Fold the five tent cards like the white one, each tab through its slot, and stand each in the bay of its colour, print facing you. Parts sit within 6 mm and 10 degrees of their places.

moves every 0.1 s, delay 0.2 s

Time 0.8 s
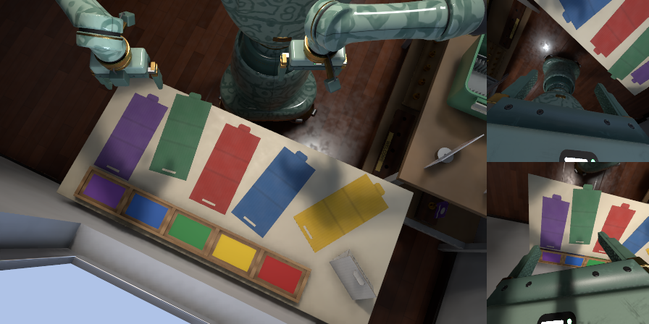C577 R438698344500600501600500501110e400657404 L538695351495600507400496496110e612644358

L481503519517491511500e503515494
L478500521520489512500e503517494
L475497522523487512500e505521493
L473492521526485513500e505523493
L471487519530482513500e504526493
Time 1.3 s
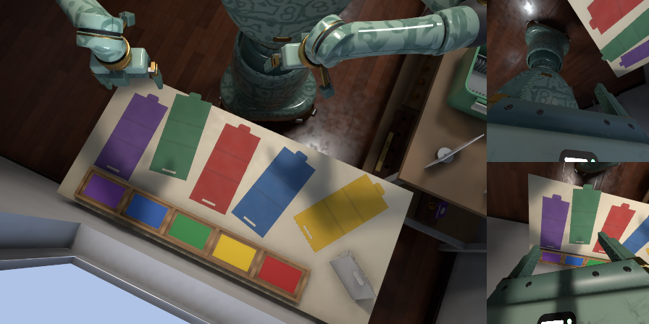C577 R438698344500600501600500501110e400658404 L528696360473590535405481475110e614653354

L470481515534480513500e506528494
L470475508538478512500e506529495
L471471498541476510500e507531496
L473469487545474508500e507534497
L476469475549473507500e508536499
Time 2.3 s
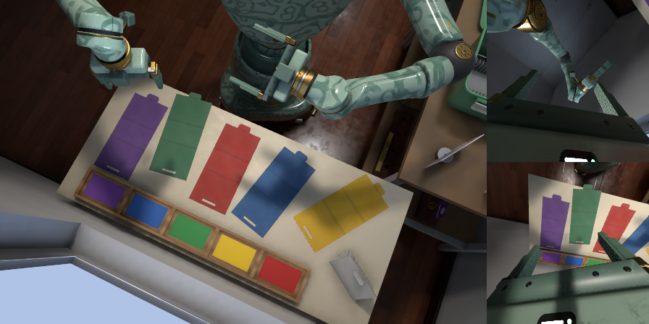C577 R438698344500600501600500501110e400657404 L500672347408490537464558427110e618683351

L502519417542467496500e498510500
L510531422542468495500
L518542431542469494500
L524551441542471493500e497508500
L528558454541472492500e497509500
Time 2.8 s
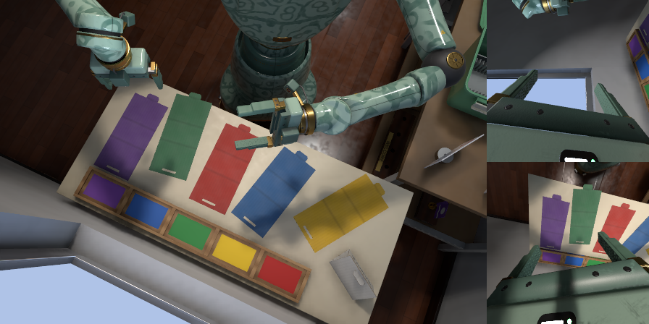C577 R438698344500600501600500501110e400658404 L500681303405493469498599485110e617688351

L531564467541474491500e497509500
L533565481540476490500e496508500
L533561494538478489500e496506500
L533555504535480489500e496504500
L532547511532483489500e497502500
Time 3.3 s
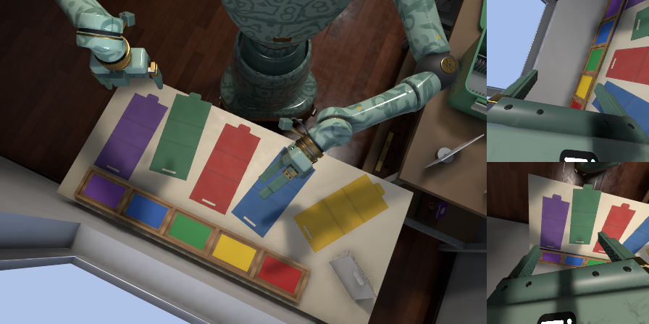C577 R438698344500600501600500501110e400658404 L516714284431544442503581559110e616693351

L531536515530485490500e497500499
L529524516527487491500e497499499
L526514515523488491500e497497499
L523507515520490492500e497496498
L520502515517492493500e498496498
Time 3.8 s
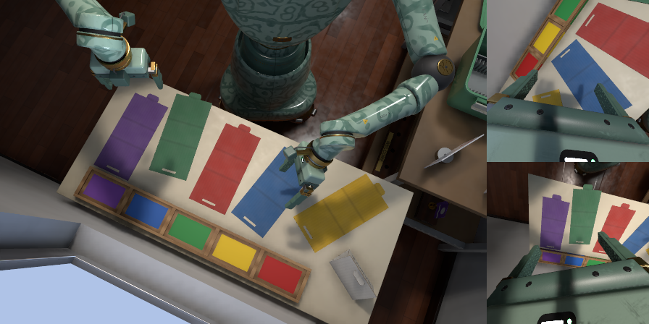C577 R438698344500600501600500501110e400657404 L532735290457583463490536593110e615693351

L519498513515494494500e498496499
L516496512513496495500e497497499
L513496511511497496500e497497499
L510497509509497496500e498497499
L508496507507498497500e498498499
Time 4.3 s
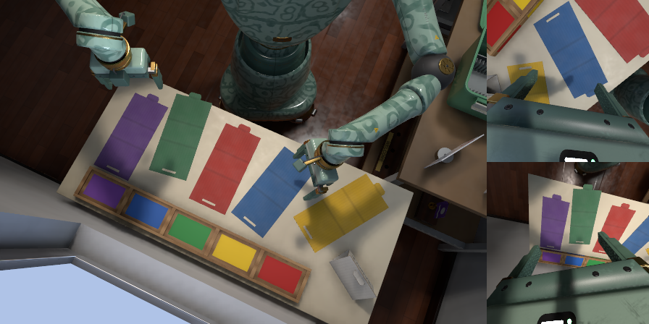C577 R438698344500600501600500501110e400657404 L542736297470594485481509598110e614692351

L506497506505499498500e499499499
L504498504
L502499502501500499500
hold
hold
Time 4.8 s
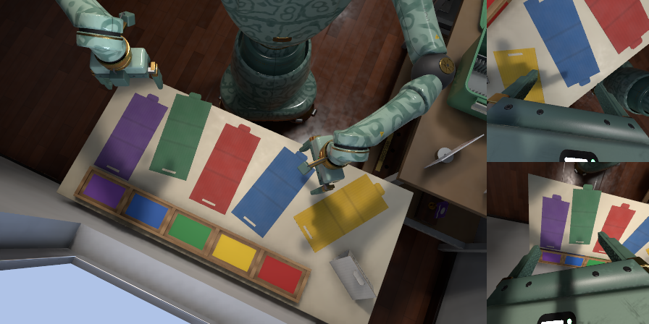C577 R438698344500600501600500501110e400658404 L546735300474596494479501598110e614691351

R508506506504506494460
R518513512509512487460e496515499
R525519517513517481460e494524500
R527521518515520479460e493525505
R521515514512516483468
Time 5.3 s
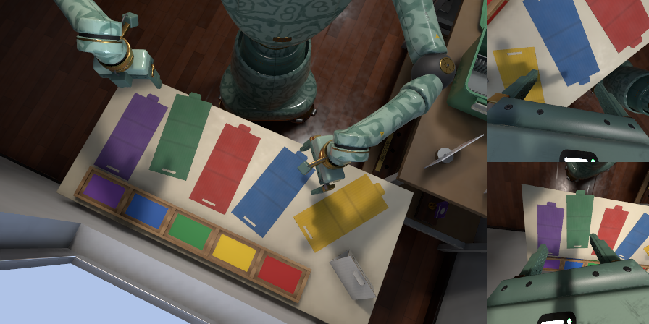C577 R443702347514599509599487488057e398663403 L546735300475597494479500598110e614691350

R513508509507510489500
R510506506505506493500
R509506506504505494500
R509506506504506494500
R509506505504506493500
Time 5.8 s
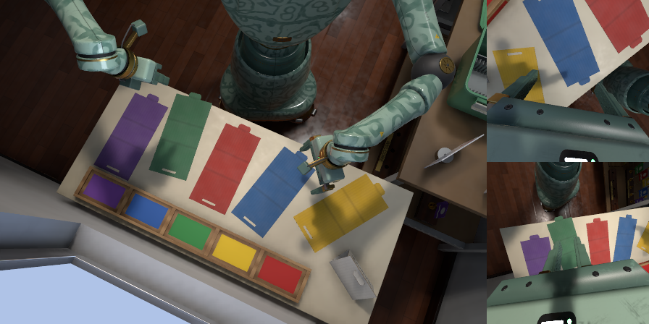C577 R452708353540590520588469463024e396669406 L546735300475597494479500598110e614691350

R509506505504506493500e498513504 Le500500500
R508505505504506494500e498518504 Le500500500
R506505504503505495500e499515503
R505503504502504496500e499512503 Le501501500
R505502503502503497500e499512502 Le500500501
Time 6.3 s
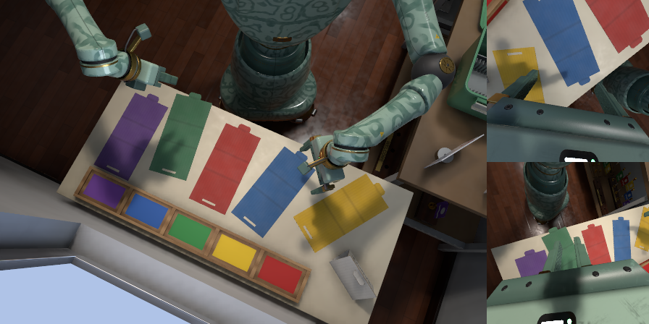C577 R457712356552583521579463451024e395676408 L546735300475597494479500598110e614691350

R505503504503503497500e500511502
R505503504503503496500e500508504
R505503502502503496500e500512503 Le500500501
R504502503502503496500e501514502
R504504504503504496500e500516505
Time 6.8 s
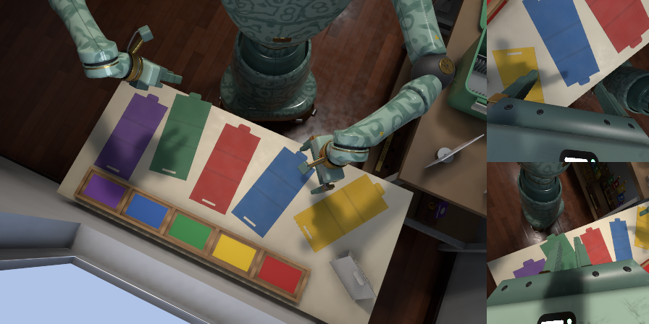C577 R459713357559578521573460444024e395681410 L546735300475597494479500598110e614691350

R504504503503505495500e500513506
R504503503503504496500e500508505
R505502504503503496500e500505504
R505502504503503496500e499502506
R505503504503504496500e499499506
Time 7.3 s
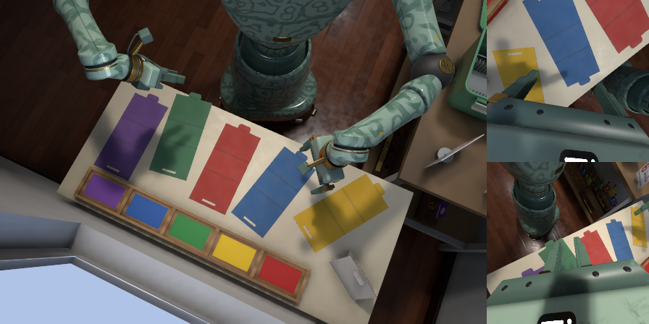C577 R461715359566573521566458437024e395687412 L546735300475597494479500598110e614691351

R509505505505506493500e499501509
R512507506506508491500e500510511
R513508507507509490500e502525514
R513509507507510490500
R515510508509512487500
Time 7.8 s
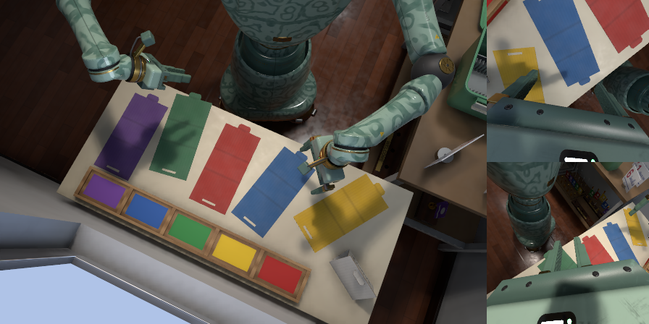C577 R466718361576562519553457427024e395692417 L546735300475597494479500598110e614691350

R522515513513517481500
R527519514516522477500
R528519514517523476500
R525518513516521477500
R522517512515519480500e540534548
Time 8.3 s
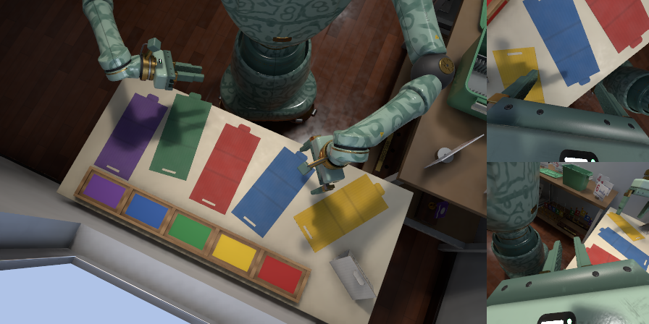C577 R477726367595530502512466407024e406719438 L546735300475597494479500598110e614691351

R518514510512516484500
R513510507509512488500
R508506504505507492500
hold
hold
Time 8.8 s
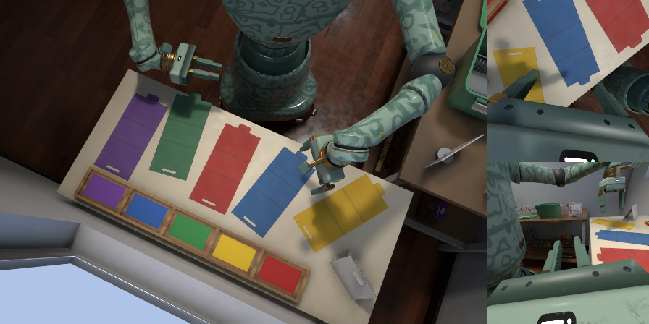C577 R487733372597501476476490403024e423730457 L546735300475597494479500598110e614691350

hold
hold
R500500501500500500500 B500499497
B501494489
B503488476
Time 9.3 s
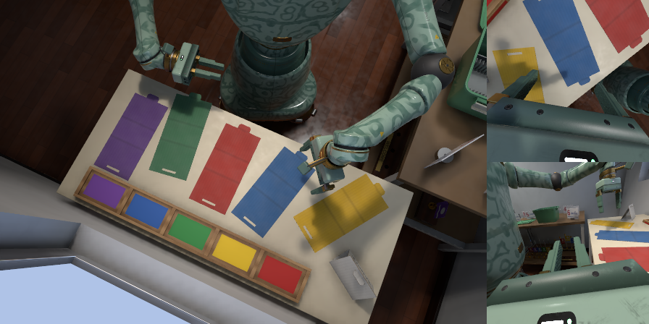C577 R487733372597500475475491404024e423731457 L546735300475597494479500598110e614691350

B505481462
B506476451
B506471441
B506467434
B507465429
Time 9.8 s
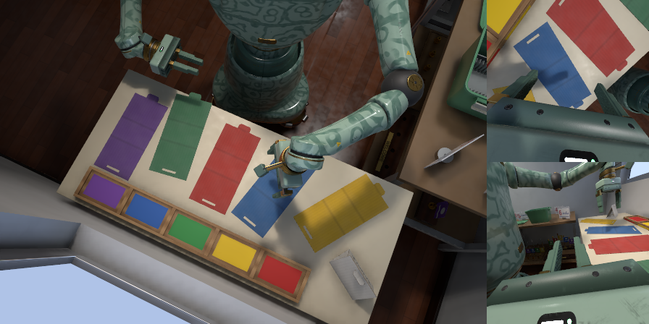C577 R465733378591500460460491409024e415731472 L511735297474597498494500600110e586691337

B508463426
B507464428
B507465430
B506468435
R501499500 B506473444
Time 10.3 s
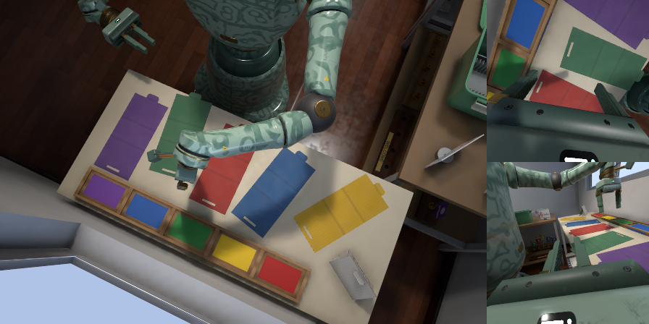C577 R427733396577500436437491423024e405731500 L451735306475597505522500598110e533691324

B505478455
B504483467
B503489479
hold
hold
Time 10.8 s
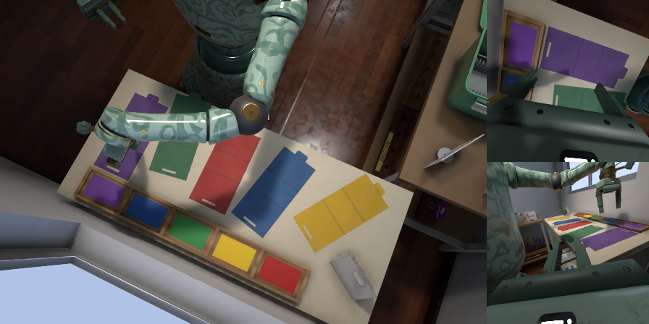C577 R409733411566500425425491434024e404731517 L418735319476597509537500593110e502691323

hold
hold
hold
hold
hold
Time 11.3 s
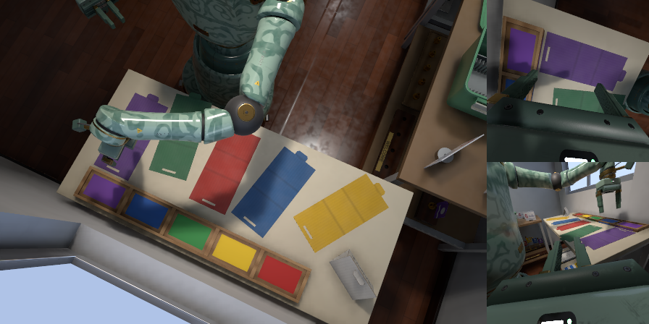C577 R409733411566500425425491434024e404731518 L418735319476597509537500593110e502691323

R511505504498493502500 L495513503502500504470
R522512507496486504500 L489528505504501509500
R531520508495481506500 L485541506505502513500
R535527508494480510500 L484547507506502515500
R528531502494487514500e501513486 L488542507505501512500
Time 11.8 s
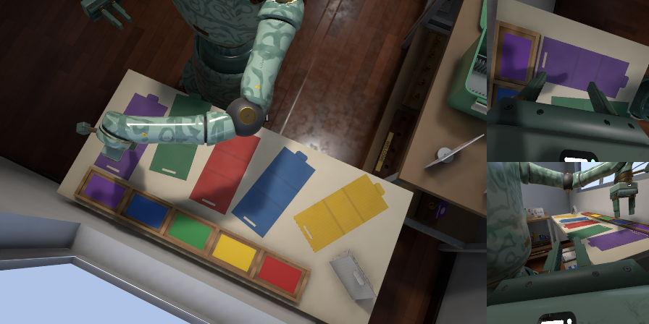C577 R416737413576500435436486425024e402731516 L414743320468594513538500593080e503697324

R520532496495495517500e512514490 L493535504503500508500
R512525494497500515500e514510494 L497523502
R507517495498501511500 L500516501
R503509497499501506500
hold
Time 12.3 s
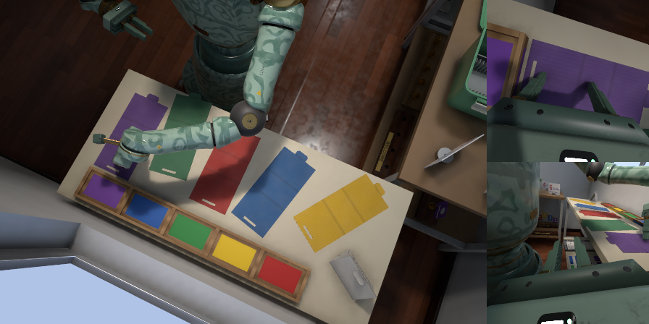C577 R428753412583516446455464419024e404738510 L410762322454586520539500592080e505713330

L501504500
hold
L501504501
L502504505
L503504510500501499500
L505504517500502499500
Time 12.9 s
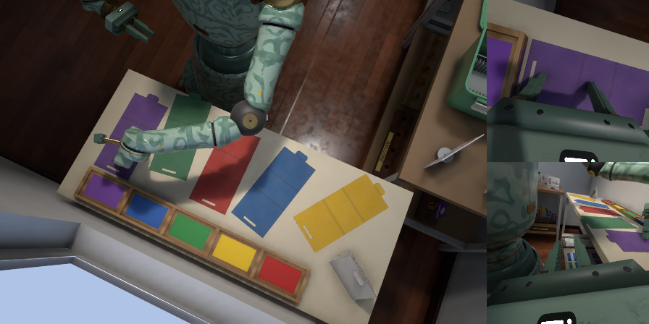C577 R428754412582518446455463419024e405738510 L410762323453586519539501592080e506714329

L507504521
L507504524501502500500
L508504526501503500500
L508504526500503499500
L508504527
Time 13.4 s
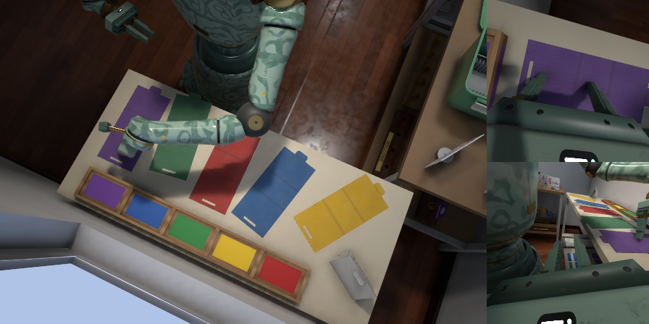C577 R428754412582518446455463419024e405738510 L413762333453586521542501591080e510716329

L508504526500502499500
L508504526500503499500
L508504527500503499500
L508504527500503500500
L508504527
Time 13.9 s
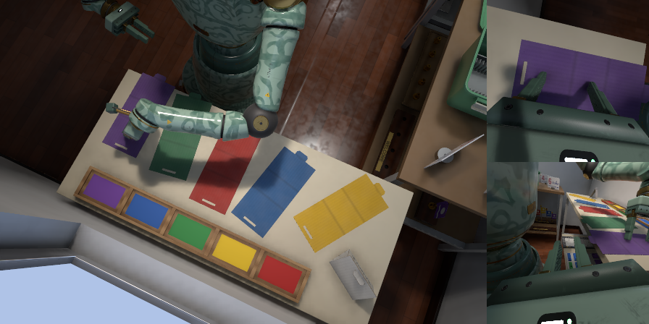C577 R428754412582518446455463419024e405738510 L417762346455587522546500589080e513717329

L508504526500502499500
L508504526500503499500
L508504527
L508504527500502500500
L507504526500503500500
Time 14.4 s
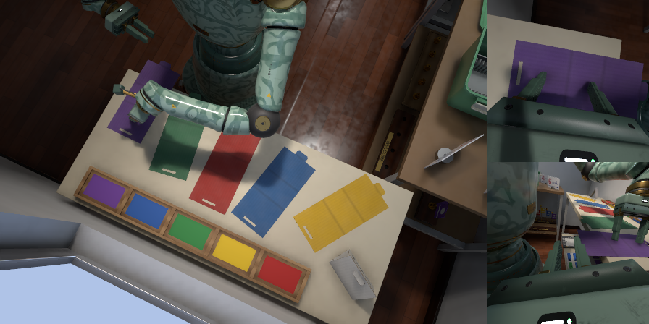C577 R428754412582518446455463419024e405738510 L420762358456586524549500587079e515719330

L506504521
L505504516500502499500
R500500500 L503504510
hold
hold
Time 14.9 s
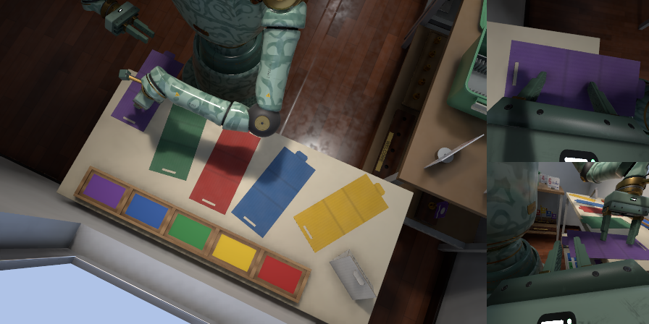C577 R428754412582518446455463419024e405738510 L423762368457586526552500586080e515721331

hold
R501504500483497506500
R502508501467493512500e521515489
R502509501462492514500e522517485
R503510501462492514500e518516482
R504510501462492514500e514514481
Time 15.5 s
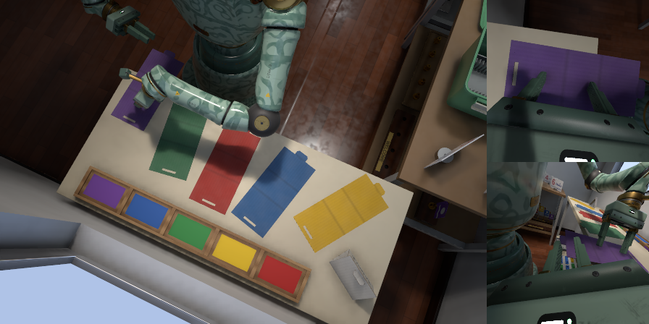C577 R428756412584510447465434433024e412743506 L423762369457586526552500586080e515721331

R506510501463492514500e512513481
R510511498466495515500e517512482
R516511493472498514500e524511483
R521507489483499509500e525508485
R523503487493500504500e522505488
